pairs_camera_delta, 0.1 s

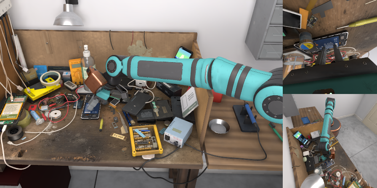R -208 45 1096, -57 66 49, 2 61 -79, 24. Camera 745, 1 -79 -62

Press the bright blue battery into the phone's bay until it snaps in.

position x=-1 y=+5 z=+2 rotation rx=+0.1 ry=+0.0 rz=+0.0
